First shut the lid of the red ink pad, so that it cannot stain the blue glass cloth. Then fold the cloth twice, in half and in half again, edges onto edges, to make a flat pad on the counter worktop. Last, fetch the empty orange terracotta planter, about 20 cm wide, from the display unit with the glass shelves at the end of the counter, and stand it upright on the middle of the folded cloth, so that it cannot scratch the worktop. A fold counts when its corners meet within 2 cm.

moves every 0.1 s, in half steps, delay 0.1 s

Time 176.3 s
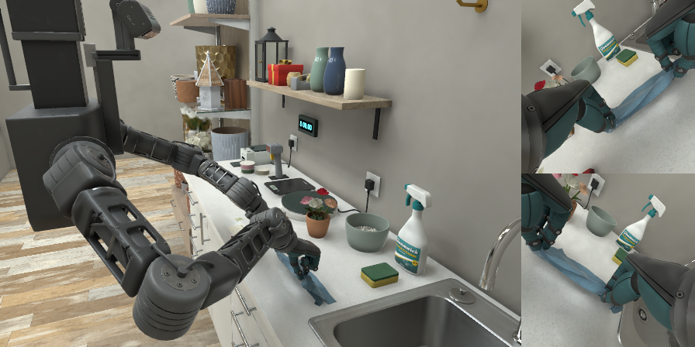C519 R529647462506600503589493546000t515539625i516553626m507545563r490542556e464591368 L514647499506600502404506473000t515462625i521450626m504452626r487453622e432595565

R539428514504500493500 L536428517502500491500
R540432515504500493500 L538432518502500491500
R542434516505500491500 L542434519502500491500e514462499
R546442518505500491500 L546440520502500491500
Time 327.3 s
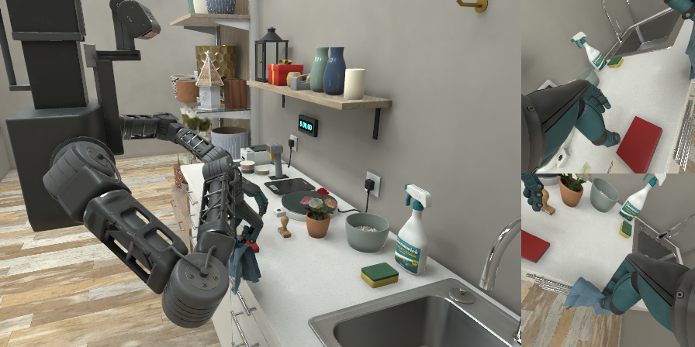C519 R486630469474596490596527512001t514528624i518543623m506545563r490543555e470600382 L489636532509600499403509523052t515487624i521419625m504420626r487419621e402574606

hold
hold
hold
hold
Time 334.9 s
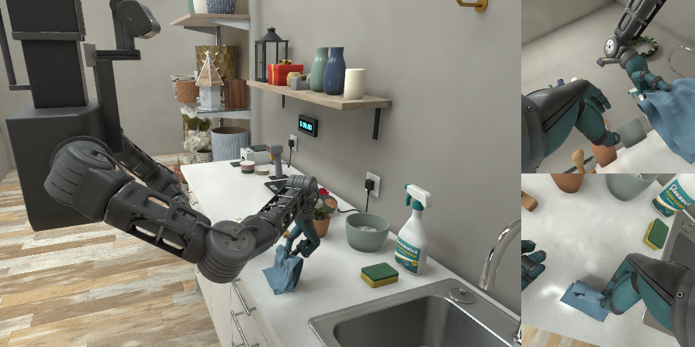C519 R521648482447582479580556519001t514528624i518543623m506545563r490543555e481599411 L508646513594533512468595496052t515487624i521419625m504419626r487419621e404621574

R490490496
hold
R500500500
hold
hold
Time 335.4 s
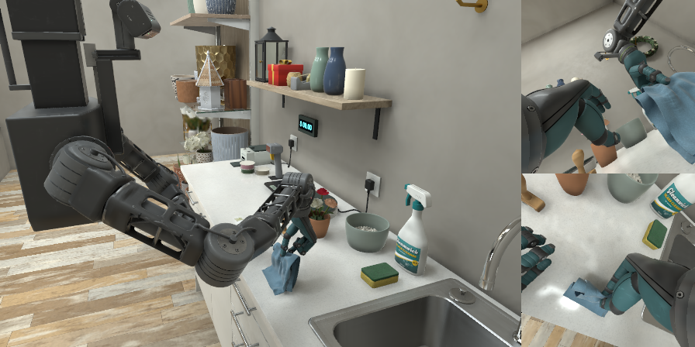C519 R519646482448583479580556521001t514528624i518543623m506545563r490543555e480599407 L508646513594533512468595496052t515487624i521419625m504419626r487419621e404621574

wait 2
Le494508497
Le484516494
Le475522491
L500496503500504503500
L502492507500510508500
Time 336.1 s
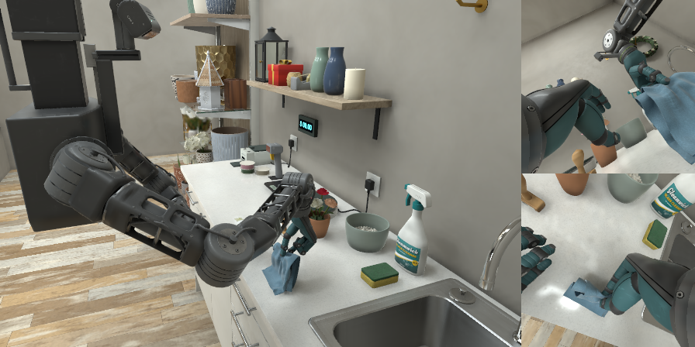C519 R519646482448583479580556521001t514528624i518543623m506545563r490543555e480599407 L508646512594533512468594496052t515487624i521419625m504419626r487419621e401624573

L508486512502518513500
L509482517502526518500
L511480518502530521500
L511480518502530521500
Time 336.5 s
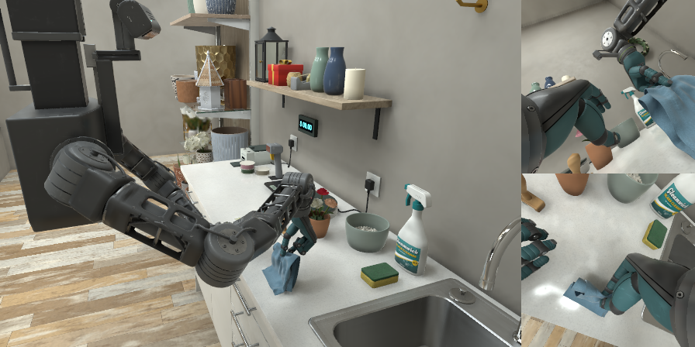C519 R519646482448583479580556521001t514528624i518543623m506545563r490543555e480599407 L509644514591541501459591501052t515487624i521419625m504419626r487419621e399619581

L513484515501530523500
L515488513501530523500
L518494513502530521500
L519500512505530521500
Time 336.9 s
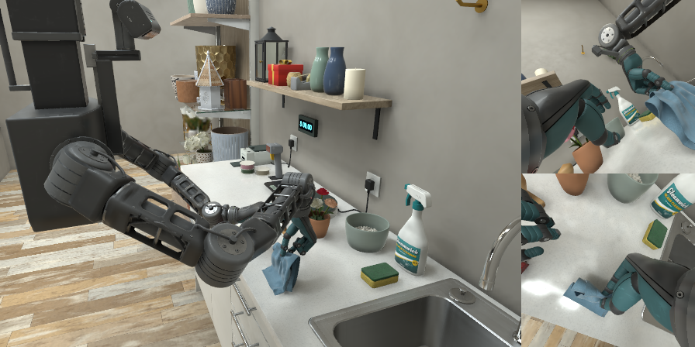C519 R519646482448583479580556521001t514528624i518543623m506545563r490543555e480599407 L511641517581556482446583513052t515487624i521419625m504419626r487419621e398610591

L522506509508530521500
L524510506511530518500
L527514509511530518500
L529518504512530516500
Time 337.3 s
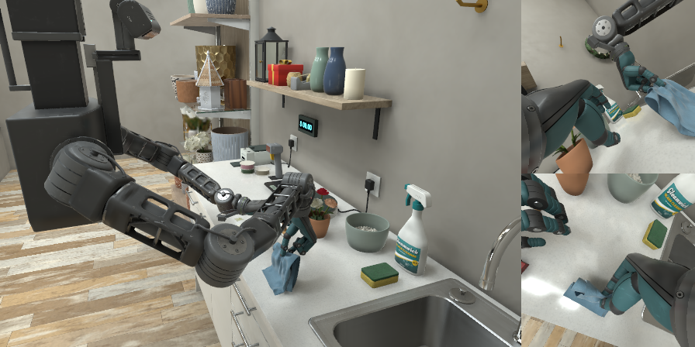C519 R519646482448583479580556521001t514528624i518543623m506545563r490543555e480599407 L516643518567568470439573531052t515487624i521419625m504419626r487419621e402602595

L531524504514530518500
L530530506512530519500e516552447
L529528507512530519500e530530449
L529526504511528518500
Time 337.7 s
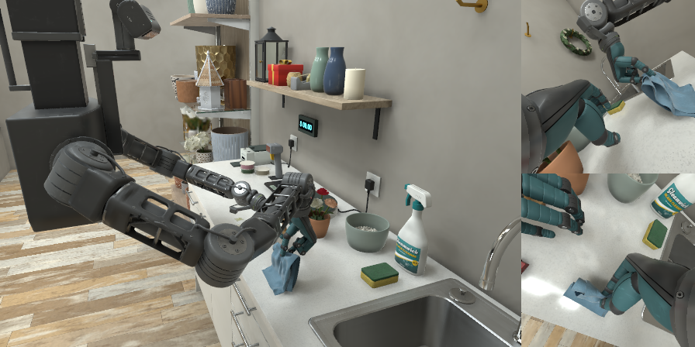C519 R519646482448583479580556521001t514528624i518543623m506545563r490543555e480599407 L521648519550579463440562551052t515487624i521419625m504419626r487419621e405609588

L526520502509524514500
L518516500506520511500
L510512501505512507500
L504504501503504503500
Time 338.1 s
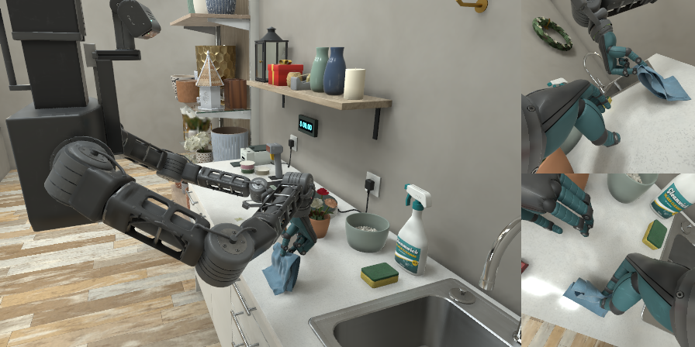C519 R519646482448583479580556521001t514528624i518543623m506545563r490543555e480599407 L526653520534586461444552565052t515487624i521419625m504419626r487419621e414609579

hold
L500500500
hold
R499496499501500496500
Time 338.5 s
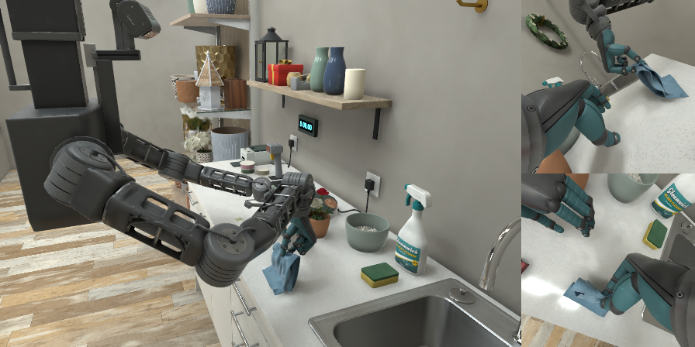C519 R519646482448583479580556521001t514528624i518543623m506545563r490543555e480599407 L526653520532586461445550567052t515487624i521419625m504419626r487419621e415608578

R496492499504500490500
R494486497508498483500
R491482498512498478500
R491478495513498474500
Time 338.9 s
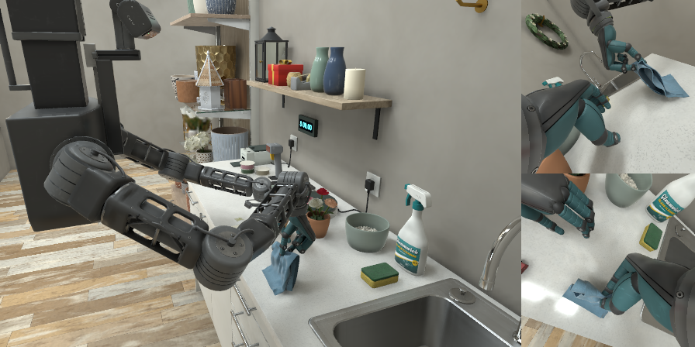C519 R519645482454587481584549523001t514528624i518543623m506545563r490543555e480599404 L527653520532586461445550567052t515487624i521419625m504419626r487419621e415608578

R488480495513498474500
R490482496510498477500
R493486499508498483500
R496492499505498491500
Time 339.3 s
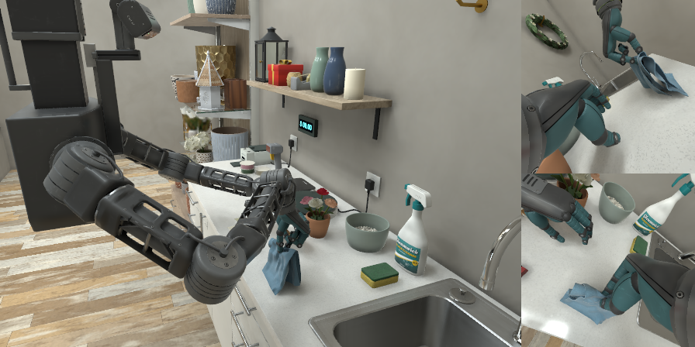C519 R517641481471595488591531527001t514528624i518543623m506545563r490543555e477599395 L527653520532586461445550567052t515487624i521419625m504419626r487419621e415608578

R499496499503500497500
hold
R500500500500500500500
hold
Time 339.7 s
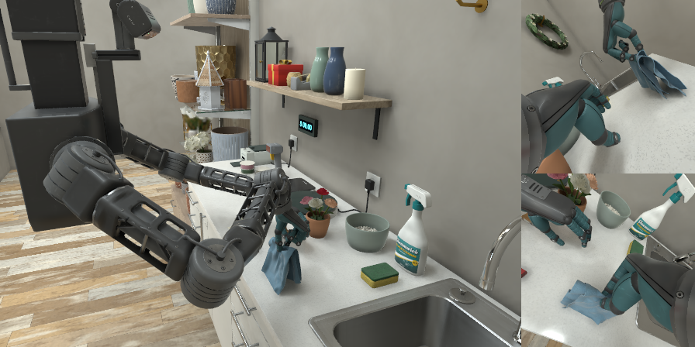C519 R517640481476597490592526528001t514528624i518543623m506545563r490543555e476599393 L527653520532586461445550567052t515487624i521419625m504419626r487419621e415608578

hold
hold
hold
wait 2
L494494500499492499500
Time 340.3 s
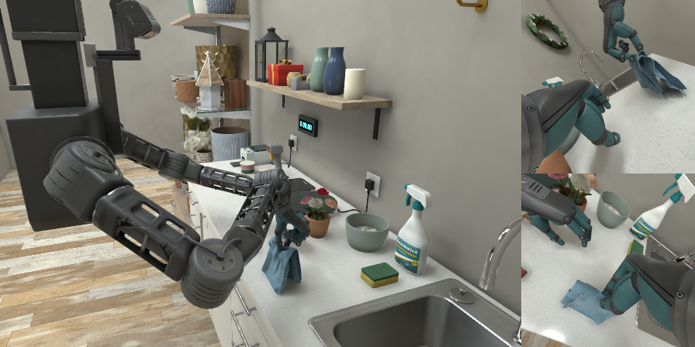C519 R517640481476596490592526529001t514528624i518543623m506545563r490543555e476599393 L527653520532586461445550567052t515487624i521419625m504419626r487419621e415608578

L489488501497484494500
L482484502495474490500
L480482501494470489500
L484482499495474490500
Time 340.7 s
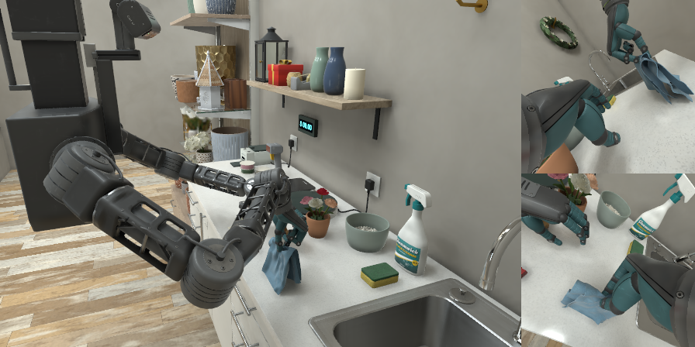C519 R517640481476596490592526529001t514528624i518543623m506545563r490543555e476599393 L524650520542584465439554557052t515487624i521419625m504419626r487419621e410608583

L488484495495482490500
L489478482492490490500e520434532
R500500500 L487484488493488493500e536402532
L488488508495478493500e537398525
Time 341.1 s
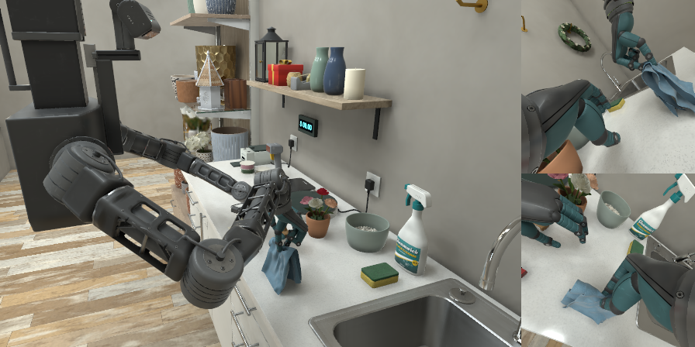C519 R517640481475596490592526529001t514528624i518543623m506545563r490543555e476599393 L522646518551579466436561547052t515487624i521419625m504419626r487419621e409599592

L484488515497470492500
L478488507495466490500
L476486503494466489500
L476484503492466488500e496506502
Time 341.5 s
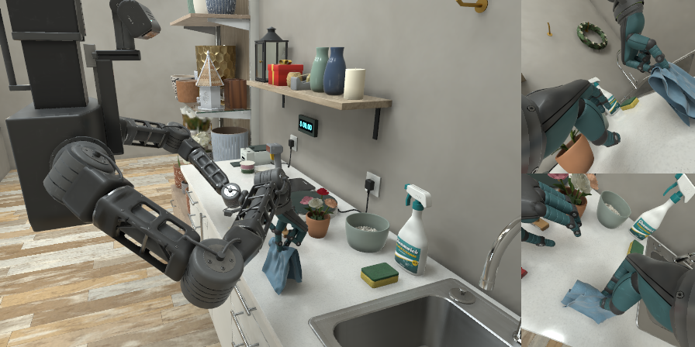C519 R517640481476596490592526529001t514528624i518543623m506545563r490543555e476599393 L518643520563574476432567529052t515487624i521419625m504419626r487419621e414583596

L476484503492468488500e496512499
L473484506497474497500
L471480509499484510500
L467478516504492522500
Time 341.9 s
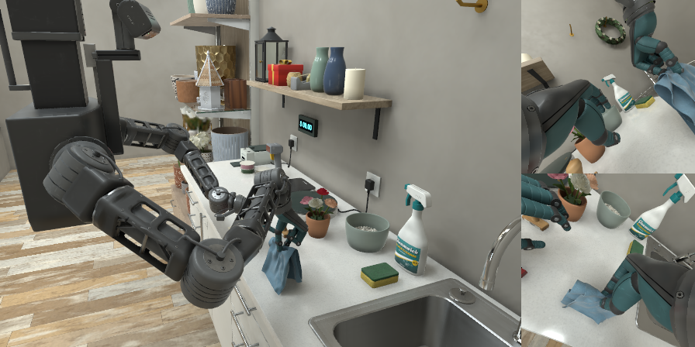C519 R517640481476596490592526529001t514528624i518543623m506545563r490543555e476599393 L513640522570571488430571513052t515487624i521419625m504419626r487419621e413584596

L461482519504500531500
L459486522506502535500
L457490523506504535500e490420520
L460490520505504537500e494418513
